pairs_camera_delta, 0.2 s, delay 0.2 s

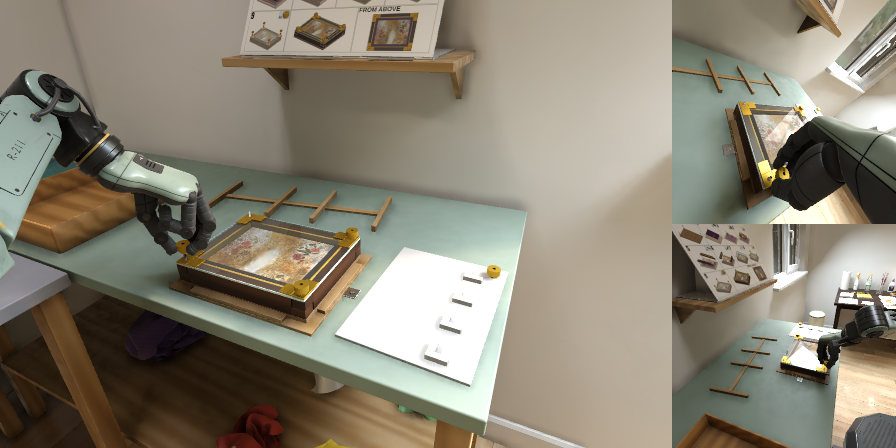R -250 31 660, 4 89 46, 97 -14 19, 12, tips 20 40 148, 31 71 150, 7 72 149, -13 52 68. Base. Camera 411, -3 -89 -46

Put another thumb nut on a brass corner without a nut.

position x=-2 y=+0 z=+5 rotation rx=-1.4 ry=+0.2 rz=-0.3 grip=-12 thumb thumb_x=+1 thumb_y=+5 thumb_z=-1 index index_x=+0 index_y=-2 index_z=-1 middle middle_x=+0 middle_y=-4 middle_z=-2 ring ring_x=+0 ring_y=-1 ring_z=+0 | base forward=+0 left=+0 turn_left=+0.0
